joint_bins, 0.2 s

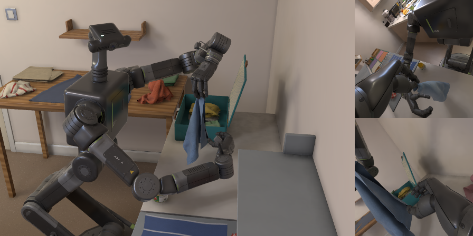R joints 55 14 -47 66 128 -64 -8, 484 81 165, -68 71 -17, 68 70 20, 30, tips 15 24 124, 21 69 125, 4 69 125, -13 70 122, -27 71 109. L joints 105 30 -65 84 129 -100 -52, 414 80 358, 0 0 -100, 52 86 0, 0, tips 11 -43 124, 21 -47 125, 9 -54 127, -13 -47 121, -28 -49 109. Torso joints 243. Base. Camera 644 -1337 951, -20 88 -44, 98 22 0

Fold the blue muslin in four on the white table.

128 128 128 128 128 128 128 80 128 128 128 128 128 128 128 128 128 128 128 128 128 128 128 128 128 128 128 128 128 128 0 128 128 128 128 128 128 128 128 128 128 128 128 128 128 128 128 128 128 128
